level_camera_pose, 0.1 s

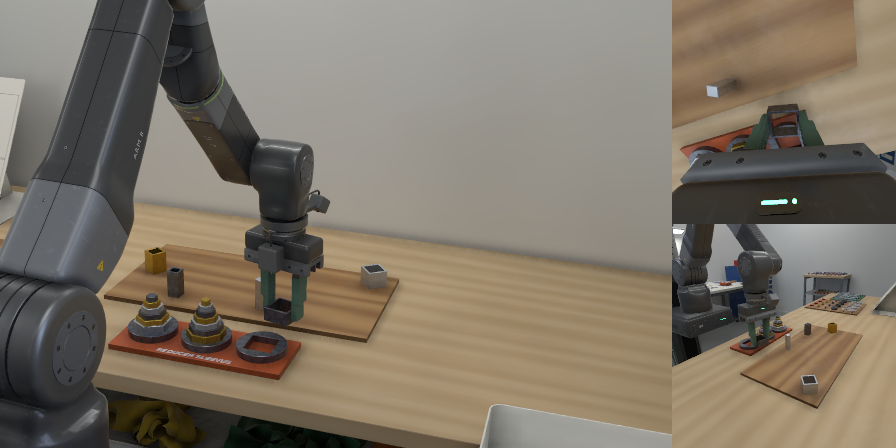R -62 621 1214, 0 100 0, 86 0 -50, 40. Base. Camera 1476, 1 37 93, 100 -3 0
R485655553500600500586500450040 B500500500

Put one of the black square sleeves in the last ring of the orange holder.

R480655546500600500593500462030
